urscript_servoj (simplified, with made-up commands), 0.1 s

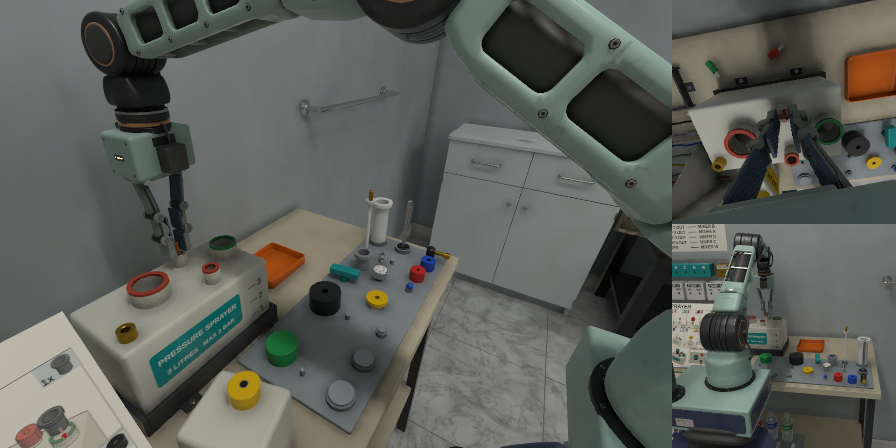R joints -2 51 8 55 -7 75 3, 674 58 948, 0 -1 -100, 9 -100 1, 16. Torso joints 313. Base. Camera 224 315 1232, 44 -76 -47, -86 -51 3
servoj([-0.0265, 0.8924, 0.1411, 0.9521, -0.1188, 1.3068, 0.0531])
rq_move(225)
set_torso([0.313])
set_base([0.000, 0.000, 0.0000])

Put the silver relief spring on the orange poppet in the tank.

servoj([-0.0269, 0.8854, 0.1414, 0.9413, -0.1178, 1.3240, 0.0521])
rq_move(217)
